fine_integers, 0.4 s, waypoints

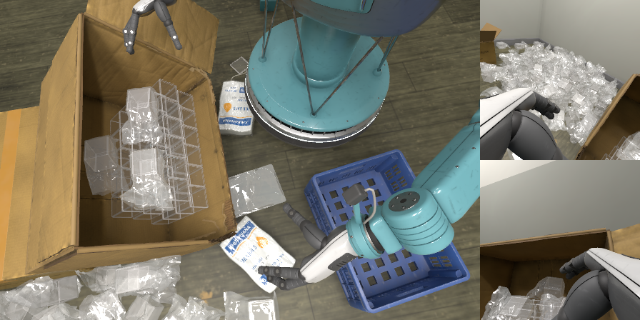R 337 -317 477, 64 50 -59, 64 -77 4, 96, tips 15 -12 123, 21 106 124, 4 106 125. L 556 175 493, 4 -78 -62, -95 -22 22, 96, tips 15 12 123, 21 -106 124, 4 -106 125. Camera 626 168 1030, -27 -24 -93, -57 82 -4
33663,-31667,47684,-24138,-9021,-12514,9600,1501,-1200,12308,2122,10562,12425,404,10632,12533,55641,17546,49292,19054,-13659,7003,9600,1514,1193,12311,2122,-10561,12426,406,-10614,12531

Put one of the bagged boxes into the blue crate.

33778,-31795,46815,-24640,-9143,-11989,9600,1500,-1198,12308,2123,10560,12426,403,10630,12534,54742,17125,48921,19037,-12778,6683,9318,1514,793,12411,2122,-10061,12526,406,-10114,12531
